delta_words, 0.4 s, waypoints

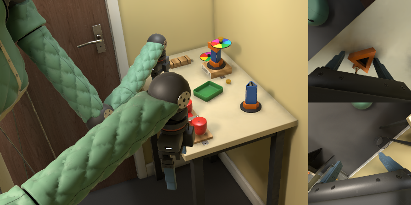R -21 686 708, 0 100 0, 24 0 97, 110. L -81 1052 1654, 0 100 0, 52 0 85, 85. Base. Camera 1072, -6 57 82, 99 11 0

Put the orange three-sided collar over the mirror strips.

R right 0 tipaway 0 L near 1 tipaway 0 close 61 B500500500
